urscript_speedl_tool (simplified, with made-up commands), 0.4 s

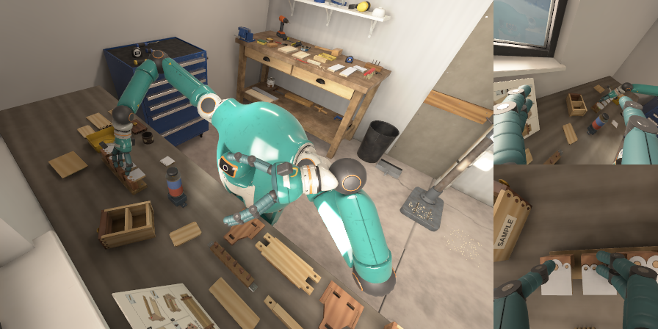R -462 733 691, -15 94 -30, -73 10 68, 60, tips 0 -39 145, 12 38 146, -12 38 146. L 5 381 323, -96 29 5, -5 -33 94, 126, tips 0 75 145, 12 -74 147, -12 -74 147. Base. Camera 1673, 6 69 72, 100 -9 0

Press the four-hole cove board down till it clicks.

right: speedl(in_tool([-0.013, 0.002, 0.040, 0.00, 0.02, 0.00]), a=5)
right: rq_move(132)
right: set_thumb([0.000, 0.000, 0.000])
right: set_index([0.000, 0.000, 0.000])
right: set_middle([0.000, 0.000, 0.000])
left: speedl(in_tool([0.000, 0.000, 0.000, 0.00, 0.00, 0.00]), a=5)
left: rq_move(0)
left: set_thumb([0.000, 0.000, 0.000])
left: set_index([0.000, 0.000, 0.000])
left: set_middle([0.000, 0.000, 0.000])
set_base([0.000, 0.000, 0.000])
